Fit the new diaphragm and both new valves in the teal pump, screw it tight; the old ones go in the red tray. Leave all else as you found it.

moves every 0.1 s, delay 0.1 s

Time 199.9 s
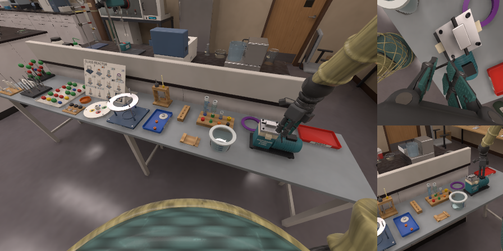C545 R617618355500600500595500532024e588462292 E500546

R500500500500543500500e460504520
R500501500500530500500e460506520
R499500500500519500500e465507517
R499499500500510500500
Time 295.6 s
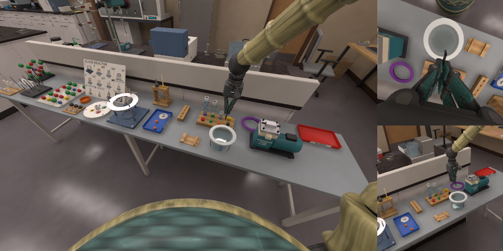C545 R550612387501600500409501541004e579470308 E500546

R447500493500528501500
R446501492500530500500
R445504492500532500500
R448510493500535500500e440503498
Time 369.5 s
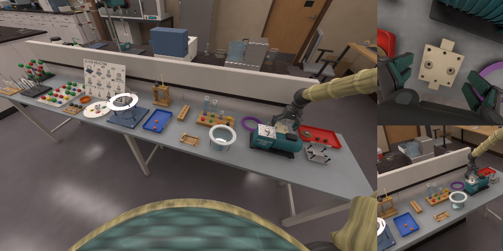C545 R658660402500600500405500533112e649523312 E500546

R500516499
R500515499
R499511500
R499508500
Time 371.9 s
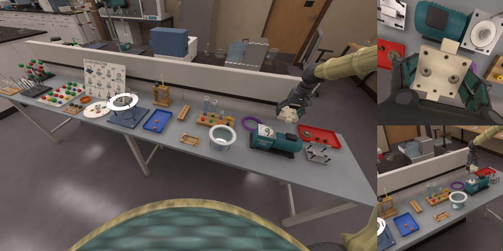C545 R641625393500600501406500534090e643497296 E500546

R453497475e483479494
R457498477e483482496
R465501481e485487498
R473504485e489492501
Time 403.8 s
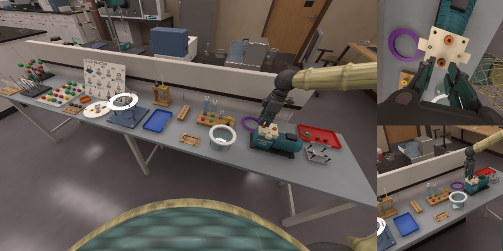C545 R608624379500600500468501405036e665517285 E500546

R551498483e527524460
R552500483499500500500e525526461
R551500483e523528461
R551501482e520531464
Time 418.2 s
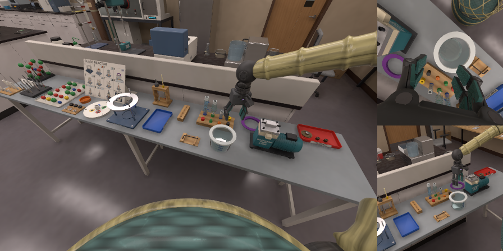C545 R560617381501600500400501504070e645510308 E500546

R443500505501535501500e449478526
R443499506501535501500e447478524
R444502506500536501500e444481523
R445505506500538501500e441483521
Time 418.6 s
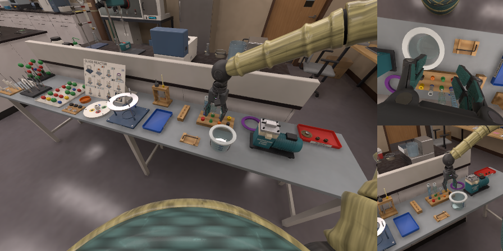C545 R536617384501600500416501554070e621500320 E500546

R450512505501539501500e442486518
R456519504501539501500e443490517
R464527504501540501500e445495516
R471534503501540501500e447499515
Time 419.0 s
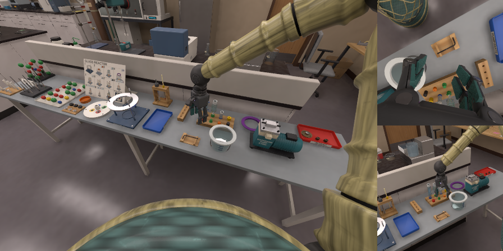C545 R515624385501600500460500592070e596494329 E500546

R479540503501538500500e449504515
R486544502501537500500
R493543501500532501500e453507511
R497537500500524501500e452504506
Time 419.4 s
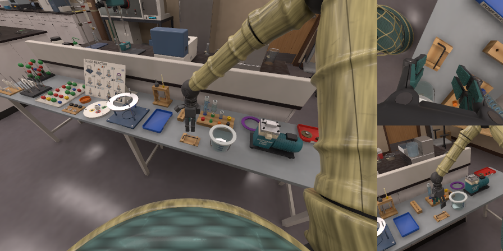C545 R507642386501600500516500599070e573495335 E500546

R500527500501514500500e460502502
R500518500501505500500e474503502
R501510500e487502501
R501504500e495501500
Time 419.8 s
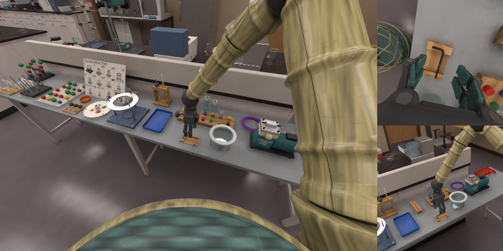C545 R507653386500600500533500594070e557497337 E500546

Re499500500
hold
hold
hold
hold
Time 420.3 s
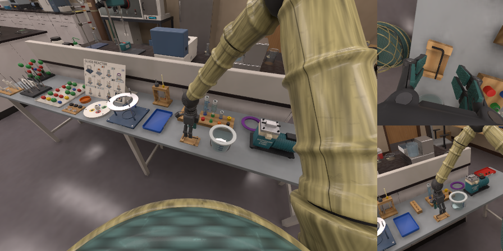C545 R507653386500600500533500594070e555497337 E500546

R500501500500500500460
R500507500500500500460e491502501
R500514499500500500460e482504502
R499516499500499500473e482506503
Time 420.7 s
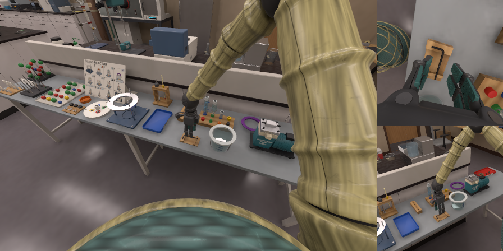C545 R507657386500600500533500594026e551498338 E500546

R499514500e485506503
R500512500501500500500e487506502
R500511500e489506502
R500510500e492506503
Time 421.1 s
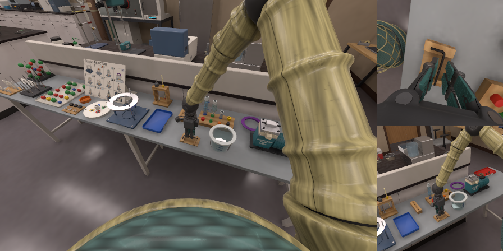C545 R507662386500600500532500595020e547500339 E500546

R500508500e495505503
R500505500e497503502
hold
hold
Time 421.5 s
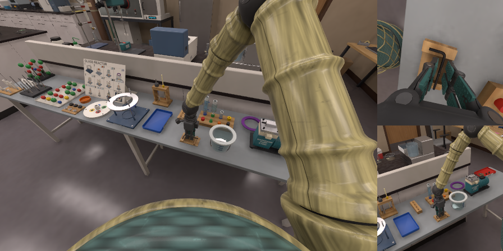C545 R507665386500600500532500595020e544502340 E500546

R500500499500500500480
hold
hold
hold
hold
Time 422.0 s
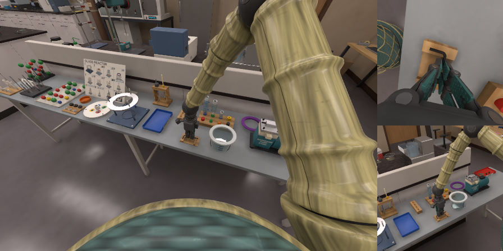C545 R507665386500600500532500595005e544502340 E500546

hold
R500488500
R500474500
R499459500
R500451499e519471479
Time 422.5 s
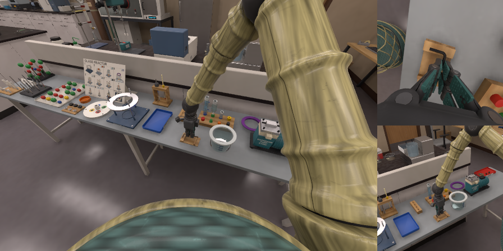C545 R507660386500600501532499595005e546499337 E500546

R501447500e523469477
R503446500e522471476
R508447500e524472475
R515449499e528474474
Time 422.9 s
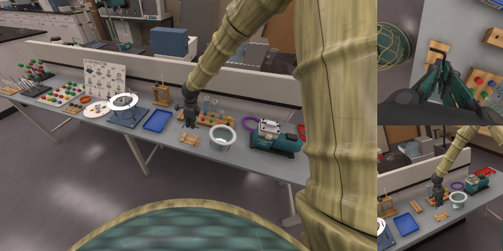C545 R507637386500600501532499595005e554485327 E500546

R527455499e533477475
R537462500e537482477
R545473500499501500500e539487481
R549483500e538492484
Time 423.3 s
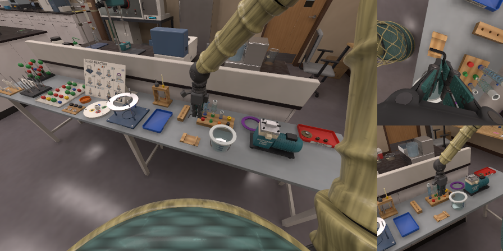C545 R518617386500600501532499595005e568475316 E500546

R552491500e537496487
R554496500e536498488
R554499500e535500489
R554500500e535502489
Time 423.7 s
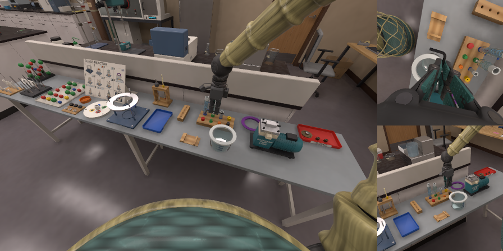C545 R544613386500600500533500594005e589473309 E500546

R554500500e534503488
R554500500e534504487
R554500500e534504487
R554500500e533505487
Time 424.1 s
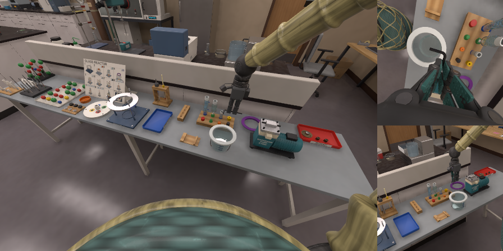C545 R564612386499600500533500594005e601474304 E500546

R554500499e532506486
R553500499e531507486
R553499500e530508486
R554499500e529509486
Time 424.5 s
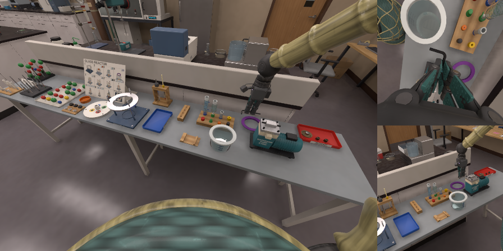C545 R588613386499600500533500594005e616477298 E500546

R554500500e529510486
R553500500e527510486
R551499500e525510487
R547499500e522510488
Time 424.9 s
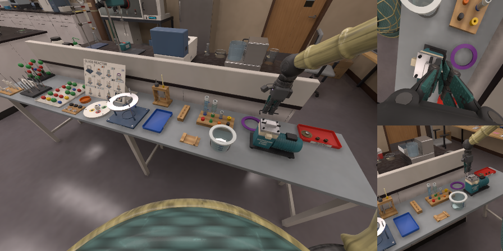C545 R611613386499600500533500594005e629482292 E500546

R540500500e518509491
R531503500e514509495
R518506500
R508508500
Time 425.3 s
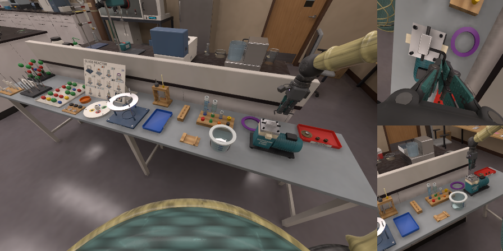C545 R629613386499600500533500594005e638486288 E500546

R501505500
R499501500
hold
hold
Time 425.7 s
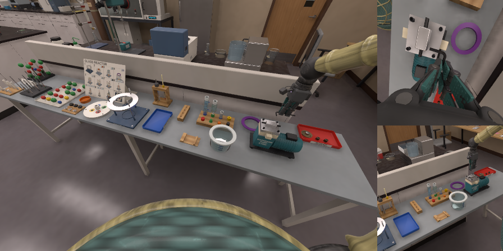C545 R632616386500600500533500594005e639487288 E500546

hold
R503503502512500496500e500493488
R506505505524500491500e490481482
R505503504525500491500
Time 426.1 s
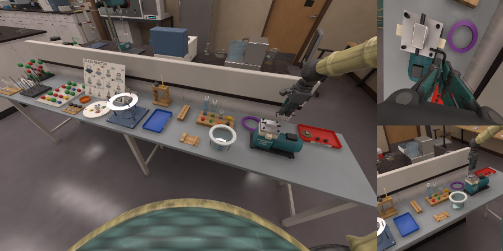C545 R633617387504599511533488594005e639486286 E500546

R501500503518500494500
R500501503511500496500
R502502502509500497500
R503502500509500497500
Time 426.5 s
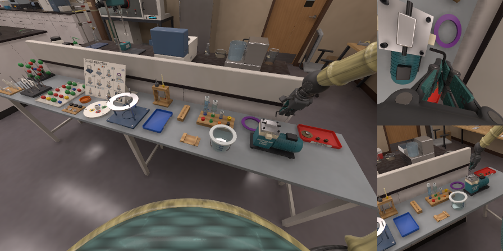C545 R634618388513593535531463588005e628477285 E500546

R501501500509500497500
R499500501509500497500
R500501501509500496500
R501502501509500496500e417499545
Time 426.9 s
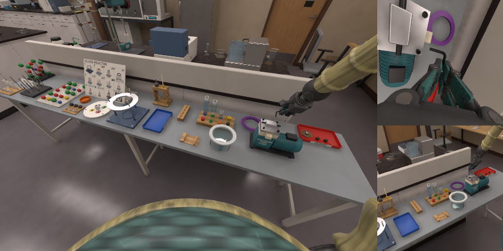C545 R635619389516587548529450582005e608470294 E500546

R501504502511500496500
R503507501512500496500e434520545
R504509501512500495500e454523538
R502513498508500496500
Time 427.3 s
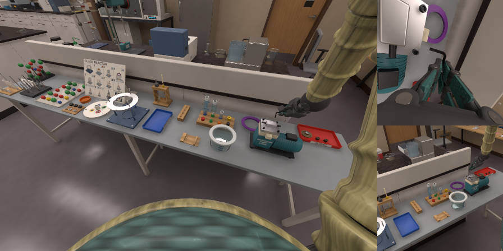C545 R636621389520577561525436573005e576474313 E500546

R500516494
R497513491501500500500
R496506490499500501500
R496500492494500502500
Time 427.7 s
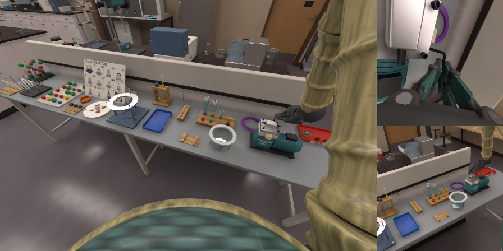C545 R635627386522573564524432569005e569480322 E500546

R497497494488500504500
R498497495485500506500
R500496496486500506500
R501496497487500504500
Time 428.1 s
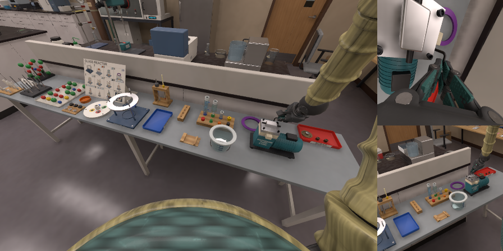C545 R635626384518584551528446579004e582474312 E500546

R500497498489500504500
R499497498490500504500
R498497497490499504500
R498497497489499504500e550517477
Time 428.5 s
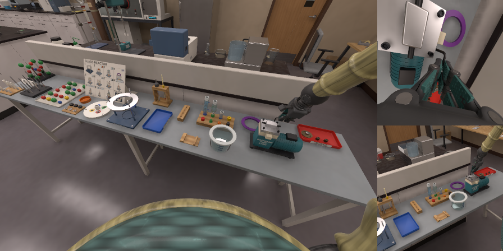C545 R635625384514592537531461587005e614473295 E500546

R498498497489500504500e535516487
R498498497485500505500e526516496
R498497496477500508500e524522507
R498494497476499509500e521523510
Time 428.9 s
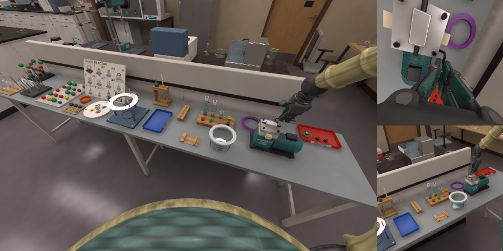C545 R635624383507598517533481593005e630480289 E500546

R499488501486499506500
R500484502
R498483500
R498487500
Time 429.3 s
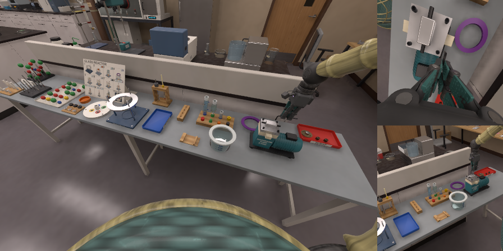C545 R634619383500600500532501595004e635485290 E500546

hold
hold
hold
hold
